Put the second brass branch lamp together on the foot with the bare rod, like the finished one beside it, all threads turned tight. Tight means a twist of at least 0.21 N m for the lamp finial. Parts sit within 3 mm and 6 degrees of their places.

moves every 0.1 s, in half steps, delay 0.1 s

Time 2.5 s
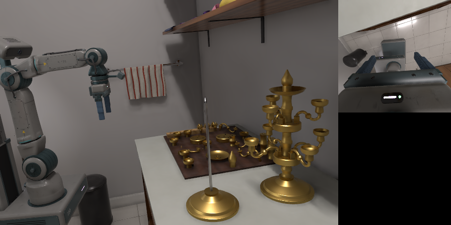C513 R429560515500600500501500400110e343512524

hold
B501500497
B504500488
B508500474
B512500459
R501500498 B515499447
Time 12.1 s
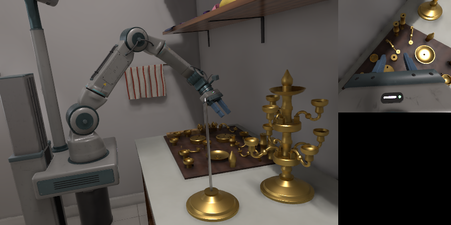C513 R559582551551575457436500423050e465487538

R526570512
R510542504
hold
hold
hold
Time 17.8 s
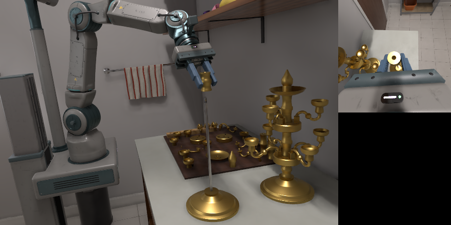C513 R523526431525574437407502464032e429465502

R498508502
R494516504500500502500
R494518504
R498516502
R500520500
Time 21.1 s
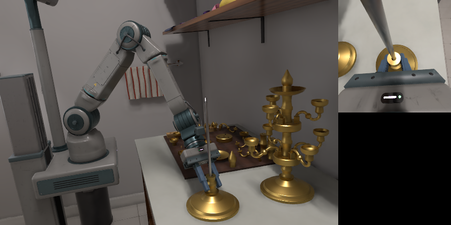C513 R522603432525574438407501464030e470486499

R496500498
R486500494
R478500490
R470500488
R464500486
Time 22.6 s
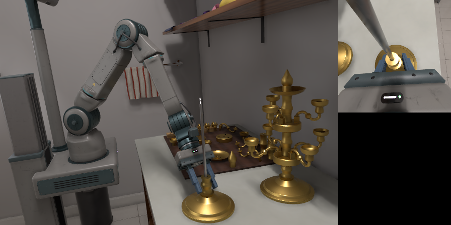C513 R516604430525574438407501464070e468484496

R500498500500500500527
hold
R500498502
R500496504
R494478522
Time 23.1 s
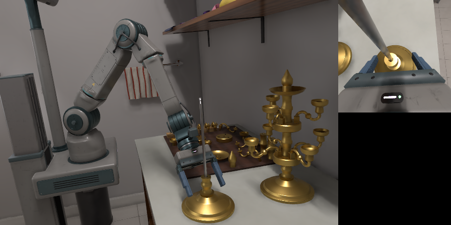C513 R517603430525574438407501464097e467484496

R486460546
R486456578
R493468600
R501482612500502500500
R503492616
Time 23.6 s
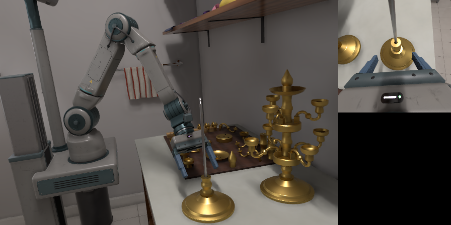C513 R515595447525574438407501463097e460477504

R505498618
R507500618
R509502618
R509502618502498500500
R509502618502496502500
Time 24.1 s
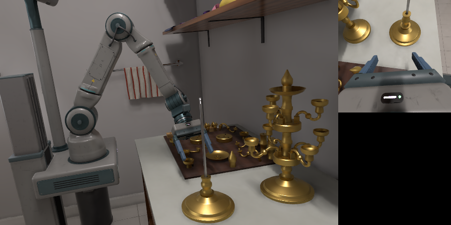C513 R516595480525574438407501464097e456476518

R509502618502492502500
R511504620502488502500
R511504620502484500500
R511502620500480500500
R511502620500476500500
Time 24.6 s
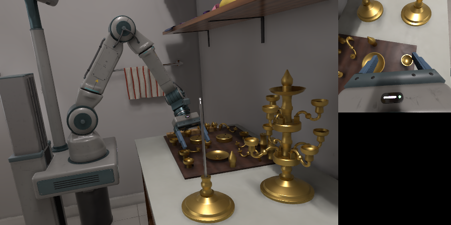C513 R518595507530575441411501455097e456477526

R511502620502474502500
R513502620502472502500
R513502618500472500500
R513502620500472500500
R511502620500474500500
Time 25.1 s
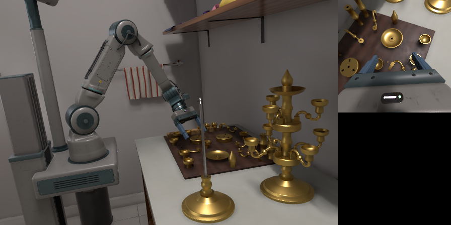C513 R521596537543575450424500436097e455479536

R509506620498478500500
R509514618498482498500
R509522612500486498500
R506536582500490500500
R504546550500494500500e526540534
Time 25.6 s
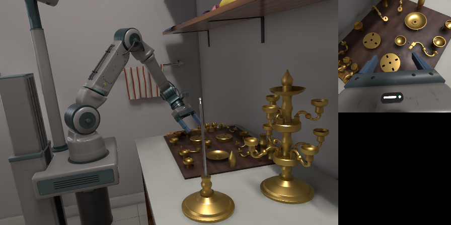C513 R523600568551574457436500423097e458488551

R502536522
R502516506
hold
hold
hold
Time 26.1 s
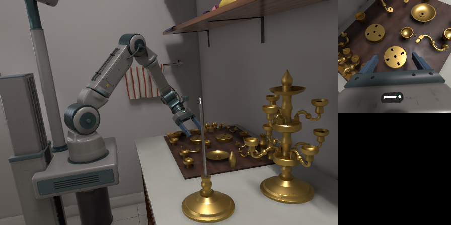C513 R523605571552574458437500423097e461491553

hold
R506520492500502500500
R514542486500504500500
R516550484500504500500
R512538490
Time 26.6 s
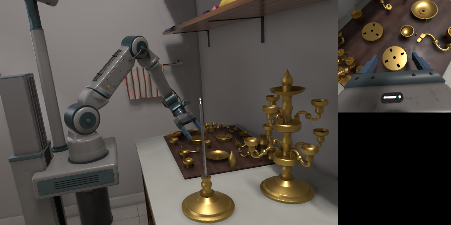C513 R525610569551574457435500424097e463494554

R506520494
hold
hold
hold
R500500500500500500460
R500500500500500500460
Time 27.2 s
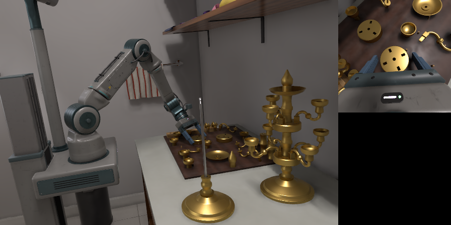C513 R526614568551574456435500424097e465497556

R500500500500500500460
R500500500500500500490
R500482500500502500490
R498452498500502500490
R498422482500504500500
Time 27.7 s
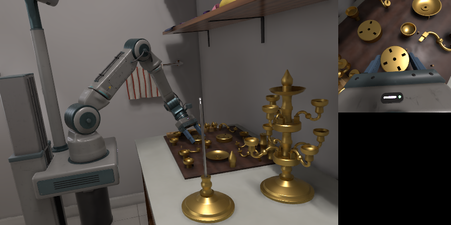C513 R526612568550574456434500425078e465497556

R496406456502508500500
R496406432502514500500
R494414416502518502500
R492426406502522502500
R492432402502528502500
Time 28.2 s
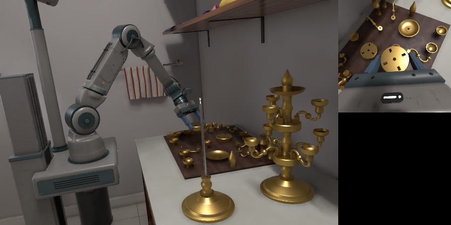C513 R525591554545576453427500432079e456483543

R490434400502534502500
R490436400500536502500
R489438400500538500500e480478452
R489438400498540500500
R489438400498540500500
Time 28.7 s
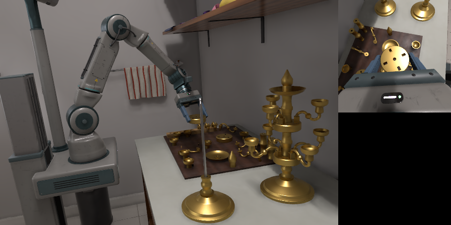C513 R523575529528577442410500457079e449474529

R490438402496538498500
R489436400496536498500
R489434400496530498500
R490434400496526498500
R490436400496520498500
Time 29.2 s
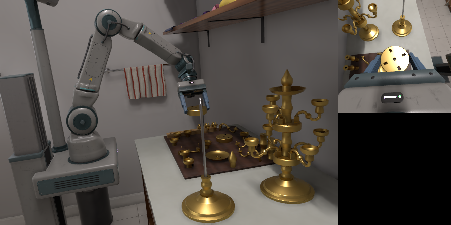C513 R520558501508575434401500488079e443469519

R492436400496516500500
R494436400496512500500
R494436400
R496436402
R494434402
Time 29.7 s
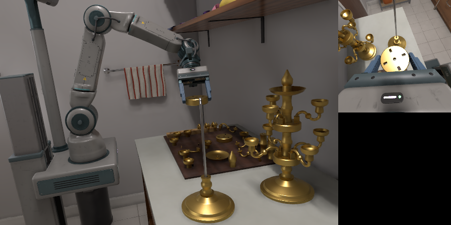C513 R519543475502574433400500497079e436467512

R494436402
R494438400
R496440400
R493444398
R493450396
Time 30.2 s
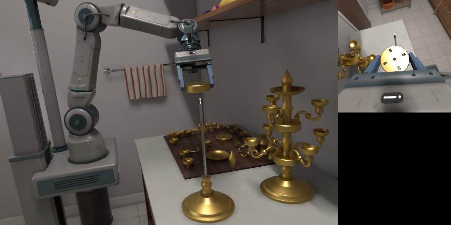C513 R518528449502574433400500497079e433465507

R494466400
R496486412498502500500
R498500440
R500500474
hold
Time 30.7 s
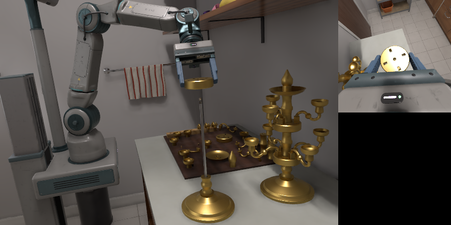C513 R517525431502574432400500498079e436466504

hold
R500498502
R500510502500498500500
R502528504500494500500
R502534504500492500500
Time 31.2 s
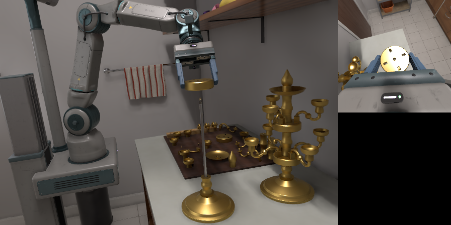C513 R517526431502574432400500497079e436467503

R502526502
R500518500
R498518502
R500522502
R500524502
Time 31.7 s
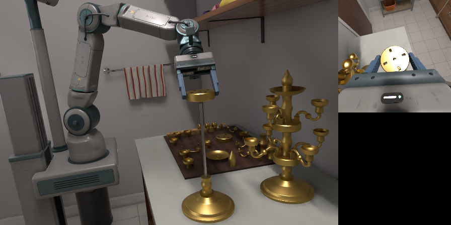C513 R518534431504574432400500494079e437467503

R500520502
hold
hold
hold
hold
R500524502
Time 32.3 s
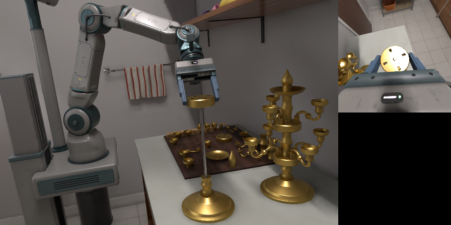C513 R518537431504574433400500494079e438467503

R500554500
R502582500
R500588500
R502592502e538516492
R502592502
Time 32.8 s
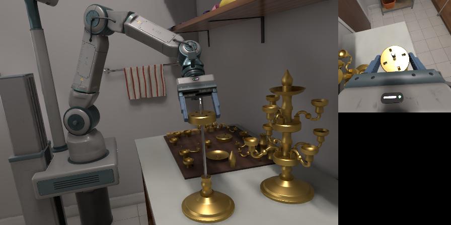C513 R517554431504574432400500494079e445470503

R502592502
R502592502
R502592502
R504590500
R504580502
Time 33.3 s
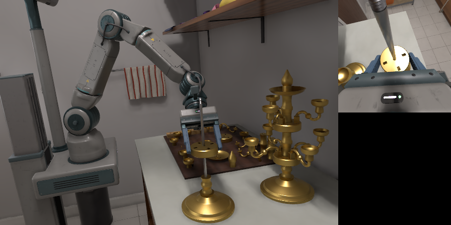C513 R517575431504574433400500494078e456475502

R504566502
R504546502498498498500
R504530502
R502512502
hold
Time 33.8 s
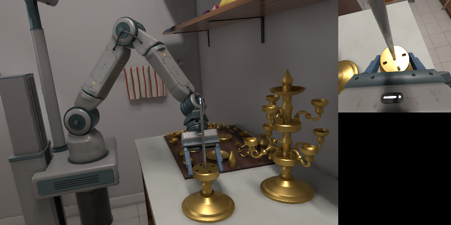C513 R517592431504573432400500494078e467483504

hold
R504498500500500500520
hold
hold
hold
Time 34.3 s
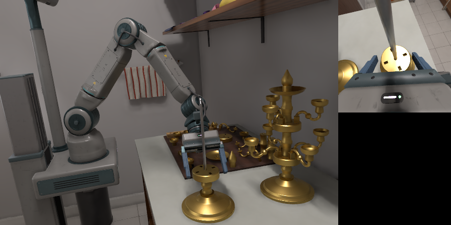C513 R518592431505573432400500494098e467483504

R498494502
R498472512502500500500e474480494
R502448526502498500500e454468496
R514438550504492502500e450464506
R532448578506484504500e460472516
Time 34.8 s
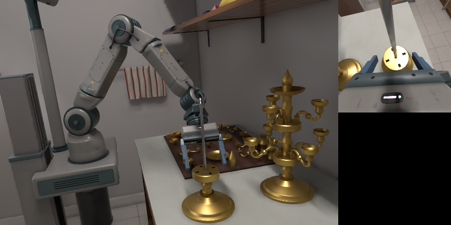C513 R519584436506574433400500491098e460478504

R550466594508480506500e476484520
R558484598508476506500e492496518
R562500600510470506500
R566506600512462506500
R566510600512456508500
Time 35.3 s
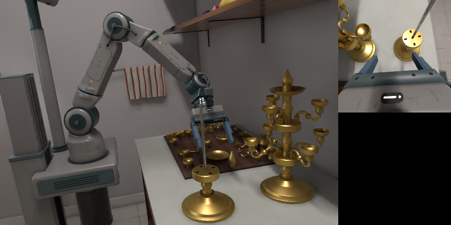C513 R533580461517580442406497467098e457476508

R568512600512450506500
R566514600510444506500
R566512600510440504500
R569512602508438502500
R569510602506436498500
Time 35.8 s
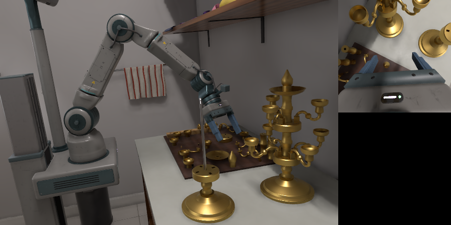C513 R550583487537585463432497426098e460478508

R569510602504438496500
R567510602502442494500
R567510602502448492500e532522492
R565510602500452492500
R565510598500460492500
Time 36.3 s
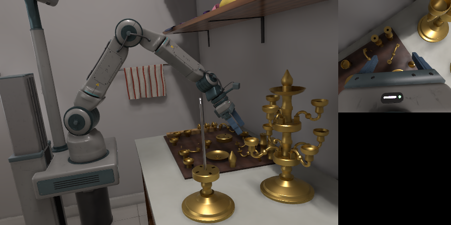C513 R565585511552584485472501404098e465481507

R564514598498466492500
R562520598498474492500
R558528590500478492500
R542542566500484494500
R526550538500490496500
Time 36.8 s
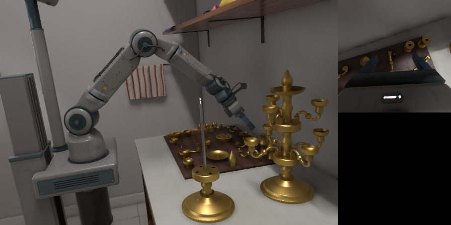C513 R581592536560580499499500400098e478493514

R510534516
hold
hold
hold
R500502500500500500460
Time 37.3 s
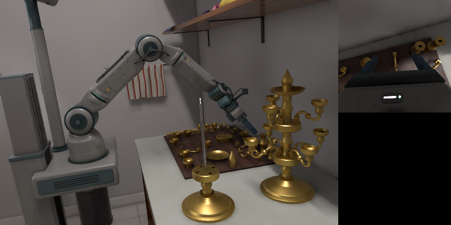C513 R583596538561579501500500400098e480496516

R500500500500500500460
R500500500500500500460
R500500500500500500463
R500500500
hold
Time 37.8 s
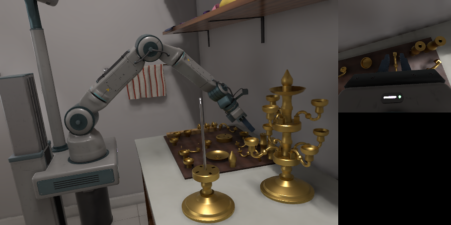C513 R583596538561580501500500400029e481496516

R502504500
R508524498500498502500
R514548498
R518560496
R518556500
R516544500
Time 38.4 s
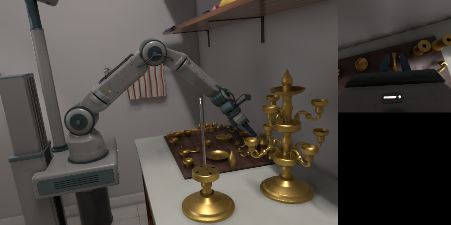C513 R586606538560580501501500400029e486503518

R512532498e518528498
R506516500e510514494
Re504506496
hold
hold
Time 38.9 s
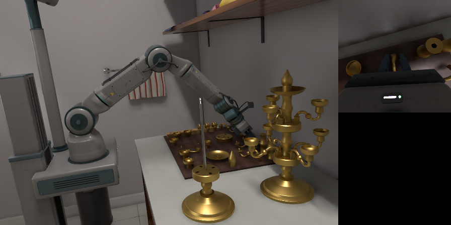C513 R588611538560580501501500400029e488507518

hold
R500500500
R500500500502500500471
hold
hold
hold
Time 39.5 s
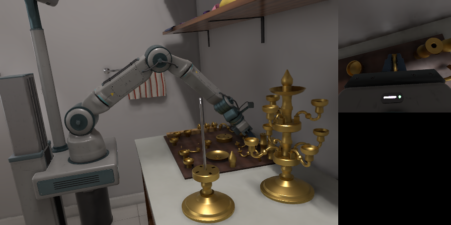C513 R588611538560580502501501400013e488507518

R500484500
R498454498502502502500
R492424486506510504500
R478410464510518508500
R466412444516526512500
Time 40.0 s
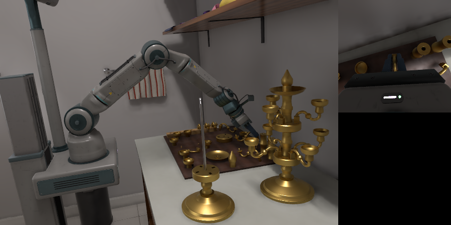C513 R586599535558582501495505400013e484500510

R456420430520534514500
R452430422524542518500
R448438420526550520500
R448448420526556522500
R450458424526558522500
